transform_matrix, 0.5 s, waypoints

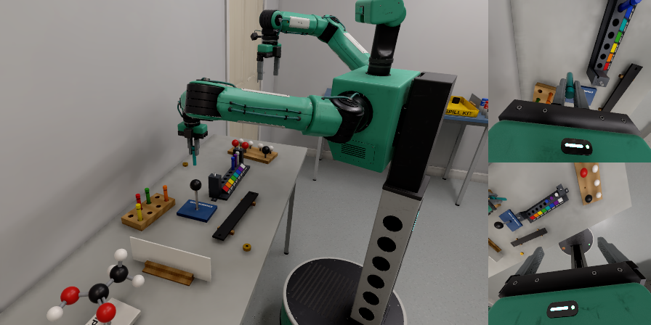R 487 8 476, 0 0 -100, 0 -100 0, 110. L 635 317 187, 0 0 -100, -95 -32 0, 16. Base. Camera -215 1117 722, 53 -72 -45, -80 -60 2
right matrix: 1.000 0.000 -0.003 0.487 0.000 -1.000 -0.002 0.008 -0.003 0.002 -1.000 0.476; gripper: 0.110
left matrix: 0.317 -0.949 -0.002 0.635 -0.949 -0.317 0.004 0.317 -0.004 0.000 -1.000 0.187; gripper: 0.016
base: 0.000 0.000 0.000

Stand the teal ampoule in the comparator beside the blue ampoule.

right matrix: 1.000 0.000 -0.002 0.487 0.000 -1.000 -0.001 0.008 -0.002 0.001 -1.000 0.476
left matrix: 0.316 -0.949 -0.004 0.587 -0.949 -0.316 -0.001 0.167 0.000 0.004 -1.000 0.186; gripper: 0.012
